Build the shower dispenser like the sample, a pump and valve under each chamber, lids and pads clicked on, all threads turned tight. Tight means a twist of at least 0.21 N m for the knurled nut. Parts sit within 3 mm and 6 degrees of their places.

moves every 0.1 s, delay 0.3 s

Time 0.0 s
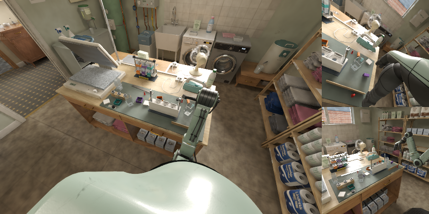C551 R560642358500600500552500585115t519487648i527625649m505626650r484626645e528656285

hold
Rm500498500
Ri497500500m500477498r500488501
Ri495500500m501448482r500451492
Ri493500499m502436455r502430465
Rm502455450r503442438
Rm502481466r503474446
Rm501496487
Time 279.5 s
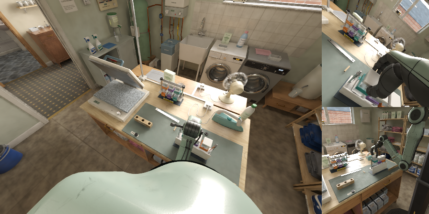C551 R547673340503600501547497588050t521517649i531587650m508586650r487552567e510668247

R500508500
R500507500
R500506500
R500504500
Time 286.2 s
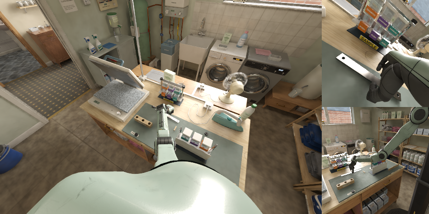C551 R516731411500600500558499582027t522524629i522588631m508552590r487548579e505648302

R500507500
hold
hold
Rt500502500i500499501
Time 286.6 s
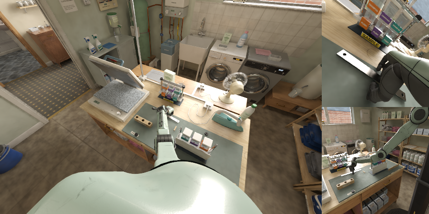C551 R516735411500600500558499581027t522524629i522587630m508552590r487548579e505646304

Rt500505500i500496501
hold
Rt500505500i501496501
R498504498i501495501
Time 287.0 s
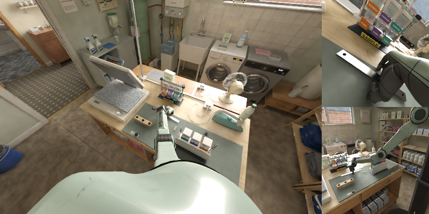C551 R516735412500600501558499581026t522525629i522587630m508552590r487548579e505646305

hold
Rt500502500i501495500
Rt500502500i500495500
Rt500502500i500495500
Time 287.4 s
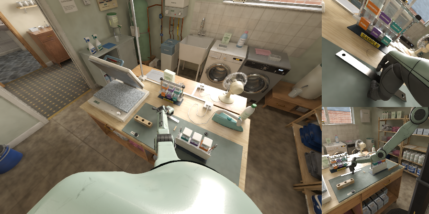C551 R516735412500600501558499581019t522530629i523584630m508552590r487548579e505646304

Rt500502500i500495500
Rt500503500
R500504498i500496501
Rt500503500i500496501
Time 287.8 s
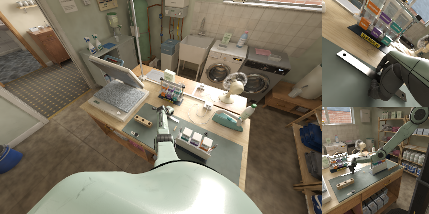C551 R516735412500600501558499581016t522532629i523581630m508552590r487548579e505646304

Rt500501500i500496501
Rt500498500i501495500
Rt500502499i500497499m500500499
Rt501511495i502490495m500500497r500501497
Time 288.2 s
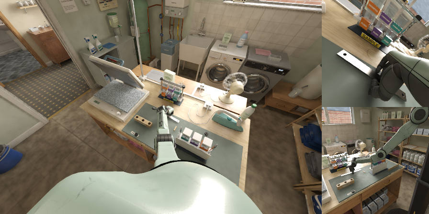C551 R516735412500600501558499581012t522535629i523578630m508552590r487548579e505646305

Rt502519492i503484492m500499496r500500496
Rt502520491i503482491m500500496
Rt502521491i503481491m500500496r500500497
Rm500500496r500500497
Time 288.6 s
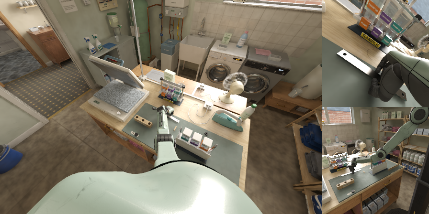C551 R516736412500600501558499581010t522536628i524576629m508552587r487549577e505646305

Ri504480490m500500496r500500497
Rm500500496r500501497
Rm500500496r500501497
hold
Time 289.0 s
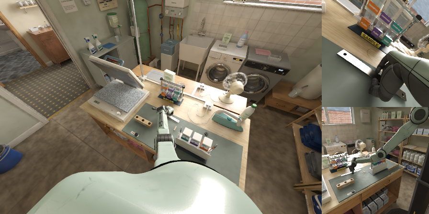C551 R516735412500600501558499581009t522536628i523576630m508552583r487549574e505646305

Rm500501497r500497503
Rr500497503
Rr500497503
Rr500497503
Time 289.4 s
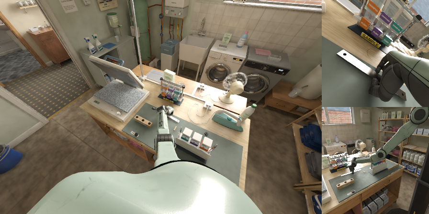C551 R516735412500600501558499581009t522536628i524576630m508552578r487549571e505646305

Rr500497503
Rr500497503
hold
hold
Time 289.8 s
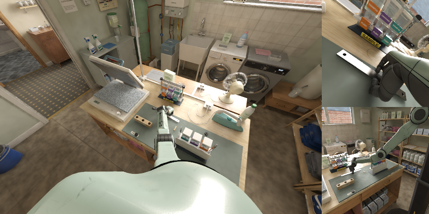C551 R516735412500600501558499581010t522536628i524576630m508553576r487544575e505646305

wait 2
R499502498
R499500498
R500497499
R500494499
R500493500
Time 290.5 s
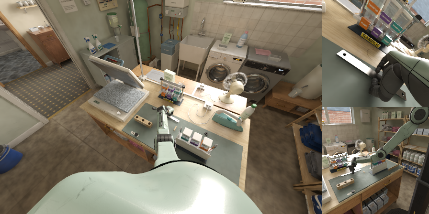C551 R516735411500600500558500581009t522536629i524576630m508553576r487542577e505646304

R500495500
R500497500
hold
R500499500
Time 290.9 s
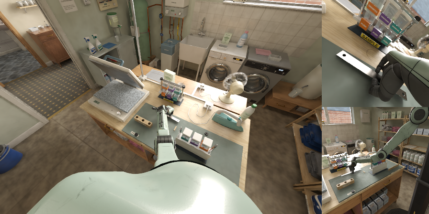C551 R516733411500600500558500581009t522536629i524576630m508553576r487542577e505647303

hold
R500497499
R500489499
R502481497
R506475491
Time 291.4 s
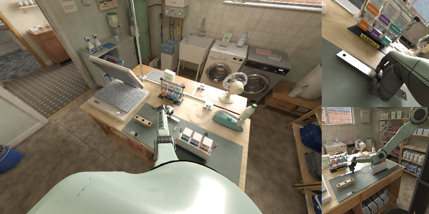C551 R516733411500600500558500581009t522536629i524576630m508553576r487542577e505648302

R510474483500499500500
R513472477
R516472473500499500500
R518470471
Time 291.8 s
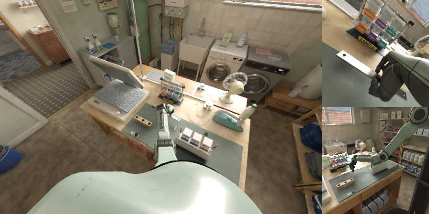C551 R517726409500600500558500581009t522536629i524576630m508553576r487542577e506651297

R519468469499499500500
R521465466
R522464463499499500500
R522463462499498500500
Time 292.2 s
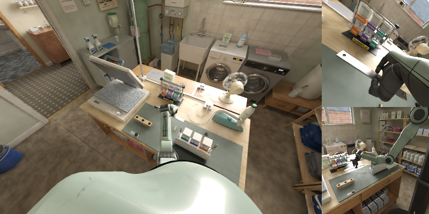C551 R525711396500600501557499582009t522536629i524576630m508553576r487542577e509660281

R523462462
R523462463499499500500
R523463464499499500500
R522463463499499500500
